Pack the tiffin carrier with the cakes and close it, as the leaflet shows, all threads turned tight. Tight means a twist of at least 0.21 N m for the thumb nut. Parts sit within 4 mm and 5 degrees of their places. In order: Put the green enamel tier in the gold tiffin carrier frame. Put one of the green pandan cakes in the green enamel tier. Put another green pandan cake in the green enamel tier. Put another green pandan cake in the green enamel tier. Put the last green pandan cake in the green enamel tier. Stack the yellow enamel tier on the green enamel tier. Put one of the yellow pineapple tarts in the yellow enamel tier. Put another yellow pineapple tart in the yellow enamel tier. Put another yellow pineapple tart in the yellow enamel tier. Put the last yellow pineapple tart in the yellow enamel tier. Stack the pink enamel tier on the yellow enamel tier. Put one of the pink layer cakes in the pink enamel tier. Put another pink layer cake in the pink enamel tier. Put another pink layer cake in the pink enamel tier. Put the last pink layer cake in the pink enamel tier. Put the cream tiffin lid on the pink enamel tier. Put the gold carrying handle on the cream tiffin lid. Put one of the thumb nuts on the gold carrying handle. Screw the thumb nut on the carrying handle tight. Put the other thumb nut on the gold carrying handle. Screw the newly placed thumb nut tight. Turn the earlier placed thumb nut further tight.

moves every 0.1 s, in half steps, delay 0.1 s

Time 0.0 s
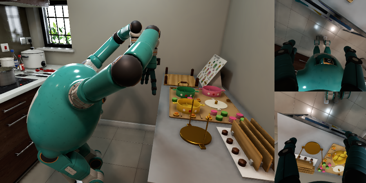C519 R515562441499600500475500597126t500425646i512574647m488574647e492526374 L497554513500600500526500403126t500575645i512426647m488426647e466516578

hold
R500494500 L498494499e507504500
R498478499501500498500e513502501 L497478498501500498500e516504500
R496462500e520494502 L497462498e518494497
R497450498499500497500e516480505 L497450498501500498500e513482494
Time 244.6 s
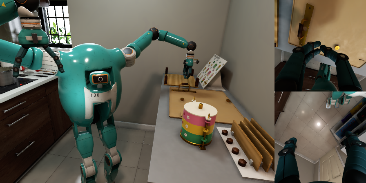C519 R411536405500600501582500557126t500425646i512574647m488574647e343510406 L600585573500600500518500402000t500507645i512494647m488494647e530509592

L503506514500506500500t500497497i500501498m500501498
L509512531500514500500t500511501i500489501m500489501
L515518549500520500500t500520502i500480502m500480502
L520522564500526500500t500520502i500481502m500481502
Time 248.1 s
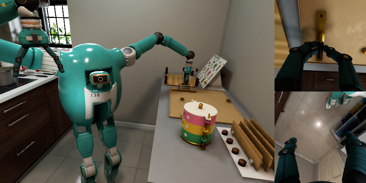C519 R411536405500600501582500557126t500425646i512574647m488574647e343510406 L606604594500600500485499401010t500514645i512487646m488488647e538516588

L497452486500490500500
L488446458502482501500e475484515
L483452424500474500500
L480456406500470500500
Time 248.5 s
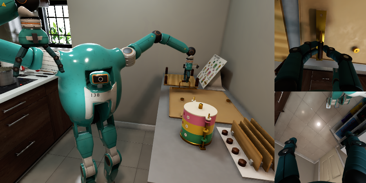C519 R410536405500600501582500557126t500425646i512574647m488574647e343510406 L604595587500600500496500400010t500514645i512487646m488488647e535513590

L479460403499468502500
L478462400499468502500
L479462403499470502500
L479462403500470500500
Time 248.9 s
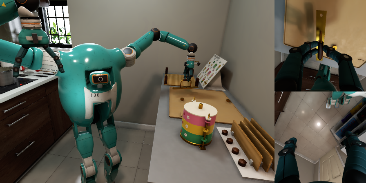C519 R411536405500600501582500557126t500425646i512574647m488574647e343510406 L599586566500600500519500402010t500514645i512487646m488488647e532509591

L478462400500468500500
L477460402499468502500
L479460403499468502500
L479462403499470502500
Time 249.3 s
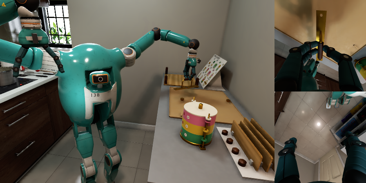C519 R411536405500600501582500557126t500425646i512574647m488574647e343510406 L594578544500600500541500409010t500514645i512487646m488488647e534508588

L480462401499470502500
L480460401500468500500
L479460403500468500500
L479462403500470500500
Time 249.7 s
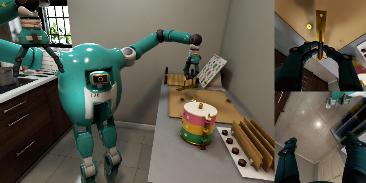C519 R411536405500600501582500557126t500425646i512574647m488574647e343510406 L590569523500600500561500421010t500514645i512487646m488488647e542511582

L479464403500470500500
L478464400500468500500
L479466399500468500500e549530422
L479470399500470500500
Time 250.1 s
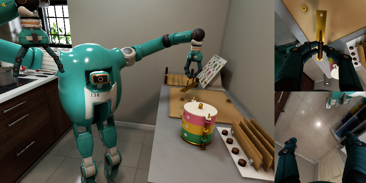C519 R411536405500600501582500557126t500425646i512574647m488574647e343510406 L585561501500600500578500438010t500514645i512487646m488488647e553519569

L477472399500470500500
L477476399500470500500
L476480397500468500500
L476486397500468500500e510492403
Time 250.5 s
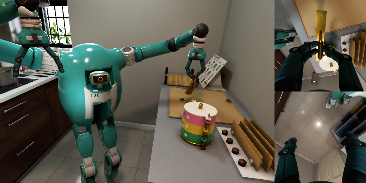C519 R411536405500600501582500557126t500425646i512574647m488574647e343510406 L580556479500600500590500457010t500514645i512487646m488488647e561523549

L476490397498470499500e498474410
L478492398498470499500e492476409
L478496398500470500500e486478407
L478500398500470500500e481482404
